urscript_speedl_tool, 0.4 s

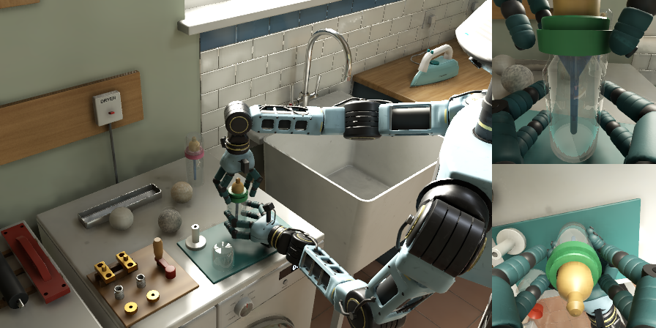R 3 803 1092, 1 100 -1, 89 -1 45, 54, tips 18 -35 131, 19 35 131, -19 35 131, -19 -35 131. L 3 875 1090, -74 5 67, 67 0 74, 48, tips 19 33 131, 19 -32 131, -19 -32 131, -19 33 131. Base. Camera 1785, 2 55 84, 100 -3 0

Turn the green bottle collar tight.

speedl(in_tool([-0.001, -0.001, 0.002, -0.04, 0.01, -1.88]), a=5) # right
rq_move(130) # right
set_thumb([0.000, 0.000, 0.000]) # right
set_index([0.000, 0.000, 0.000]) # right
set_middle([0.000, 0.000, 0.000]) # right
set_ring([0.000, 0.000, 0.000]) # right
speedl(in_tool([0.000, 0.000, 0.000, 0.00, 0.00, 0.00]), a=5) # left
rq_move(179) # left
set_thumb([0.000, 0.000, 0.000]) # left
set_index([0.000, 0.000, 0.000]) # left
set_middle([0.000, 0.000, 0.000]) # left
set_ring([0.000, 0.000, 0.000]) # left
set_base([0.000, 0.000, 0.000])
